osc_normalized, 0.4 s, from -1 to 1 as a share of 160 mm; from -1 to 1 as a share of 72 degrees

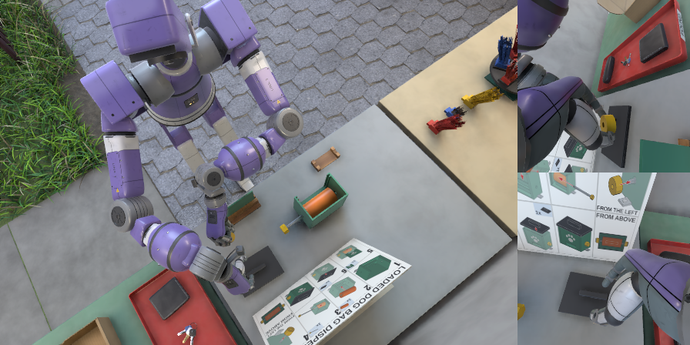R 596 -167 958, -30 42 -86, 88 -24 -42, 28, tips 15 17 124, 15 76 125, 6 44 74, -10 40 66. L 482 -158 962, 41 19 -89, -61 79 -10, 15, tips 15 -26 124, 15 -68 125, 7 -44 65, -10 -41 58. Base. Camera 759 -144 2037, -34 16 -93, 58 81 -7

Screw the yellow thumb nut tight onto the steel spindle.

[-0.074, 0.482, -0.182, 0.196, 0.075, 0.007, 0.42, 0.000, 0.000, 0.000, 0.000, 0.000, 0.000, 0.000, 0.000, 0.000, 0.000, 0.000, 0.000, 0.085, 0.544, 0.382, -0.226, 0.162, 0.079, 0.99, 0.000, 0.000, 0.000, 0.000, 0.000, 0.000, 0.001, -0.007, -0.020, 0.000, -0.007, -0.013, 0.000, 0.000, 0.000]
